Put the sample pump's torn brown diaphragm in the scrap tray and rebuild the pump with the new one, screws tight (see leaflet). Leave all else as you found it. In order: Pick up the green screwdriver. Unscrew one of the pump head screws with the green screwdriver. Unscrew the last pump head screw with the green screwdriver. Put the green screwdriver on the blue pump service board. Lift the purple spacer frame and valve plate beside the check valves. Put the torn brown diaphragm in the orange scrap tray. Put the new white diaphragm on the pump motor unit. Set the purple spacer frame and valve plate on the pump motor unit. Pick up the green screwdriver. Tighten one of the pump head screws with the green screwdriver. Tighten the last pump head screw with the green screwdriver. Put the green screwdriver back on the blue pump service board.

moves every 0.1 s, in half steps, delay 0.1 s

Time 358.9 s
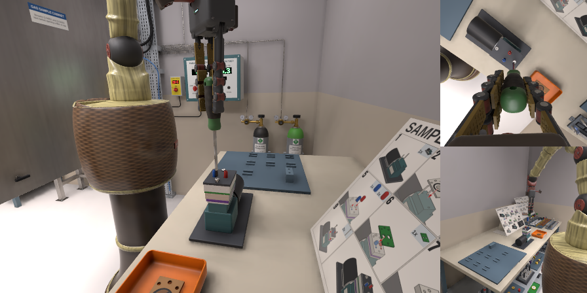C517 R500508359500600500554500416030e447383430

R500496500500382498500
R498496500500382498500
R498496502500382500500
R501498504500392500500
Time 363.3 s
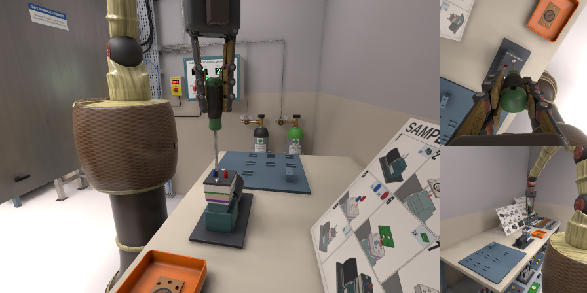C517 R500508360500600500408500461030e447383431

R496496501500382498500
R496494501500382500500
R496494501500382500500
R496496501500382498500
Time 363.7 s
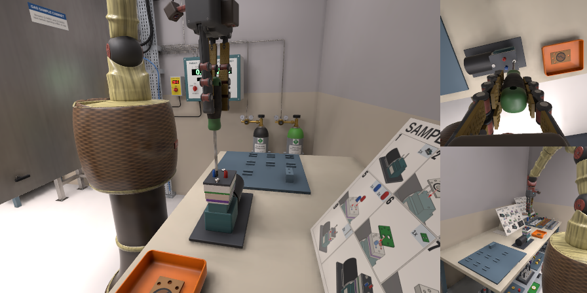C517 R500508359500600500471500404030e447383431

R498498500500382498500
R498496500500382500500
R498496500500382500500
R500496500500384498500
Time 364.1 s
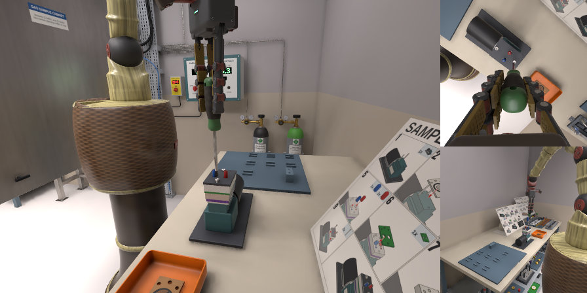C517 R500508359500600500554500416030e447383430

R500496500500384498500
R500496502500382500500
R500496502500382500500
R500498502500390500500
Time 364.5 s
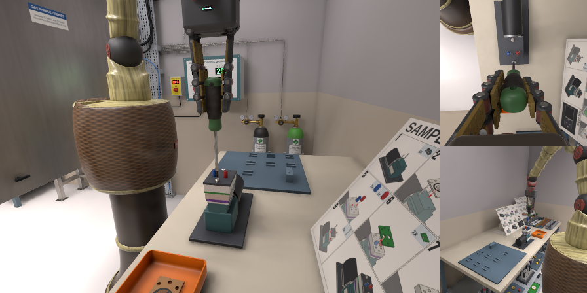C517 R500508358500600500599500487030e447383430

R498504502500430498500
R497512505500474498500
R496508503
hold
